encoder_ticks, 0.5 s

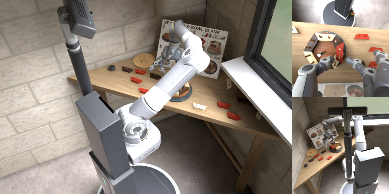R joints 18 52 70 96 -68 96 -88, 487 250 120, -27 -5 -96, -49 87 9, 34, tips 0 -30 176, 30 105 171, 0 27 178, -30 104 172. Torso joints 742. Base. Camera -349 -732 1355, 37 55 -75, 79 -61 -6
2257,2642,2847,3144,1270,3146,1044,34,0,-30,176,30,105,171,0,27,178,-30,104,172,742,0,0,2048

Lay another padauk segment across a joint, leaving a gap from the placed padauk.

2450,2559,2923,3216,1319,3062,1198,36,0,-31,176,30,123,158,0,28,178,-30,124,157,741,0,0,2048
